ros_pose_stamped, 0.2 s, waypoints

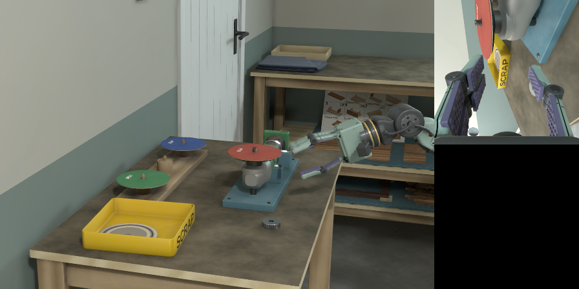R 727 -117 117, 82 45 -37, -32 -18 -93, 56. Base. Camera 291 1323 604, 39 -87 -29, -91 -41 1
pose: {position: {x: 0.7273, y: -0.1167, z: 0.1168}, orientation: {x: -0.713, y: 0.418, z: -0.288, w: 0.484}}
gripper: {position: 0.0561}
base: {forward: 0.0000, left: 0.0000, turn_left: 0.000}

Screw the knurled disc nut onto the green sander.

pose: {position: {x: 0.7174, y: -0.0827, z: 0.1118}, orientation: {x: -0.777, y: 0.458, z: -0.220, w: 0.372}}
base: {forward: 0.0000, left: 0.0000, turn_left: 0.001}
